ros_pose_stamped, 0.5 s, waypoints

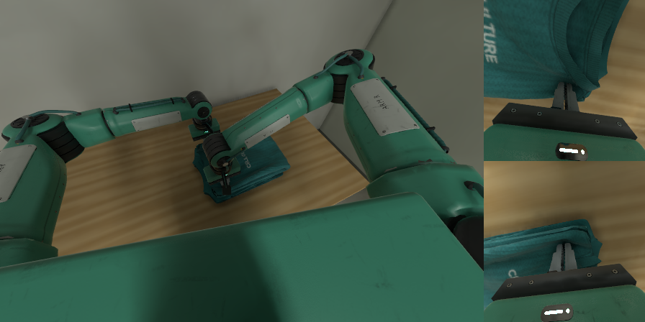R 390 5 73, 0 0 -100, -24 97 0, 4. L 585 54 74, -1 2 -100, -23 97 2, 4. Base. Head -10 57. Camera 125 -12 632, 53 -10 -84, -18 -98 0
right_pose: {position: {x: 0.3901, y: 0.0045, z: 0.0735}, orientation: {x: 0.123, y: -0.992, z: -0.001, w: 0.002}}
right_gripper: {position: 0.0043}
left_pose: {position: {x: 0.5847, y: 0.0537, z: 0.0736}, orientation: {x: 0.118, y: -0.993, z: -0.009, w: 0.004}}
left_gripper: {position: 0.0038}
base: {forward: 0.0000, left: 0.0000, turn_left: 0.000}
head: {pan: -0.176, tilt: 0.996}

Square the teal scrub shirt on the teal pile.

right_pose: {position: {x: 0.3899, y: 0.0046, z: 0.0732}, orientation: {x: 0.123, y: -0.992, z: -0.001, w: 0.002}}
right_gripper: {position: 0.0072}
left_pose: {position: {x: 0.5846, y: 0.0544, z: 0.0721}, orientation: {x: 0.122, y: -0.992, z: -0.026, w: 0.009}}
left_gripper: {position: 0.0069}
base: {forward: 0.0000, left: 0.0002, turn_left: 0.000}
head: {pan: -0.174, tilt: 0.996}
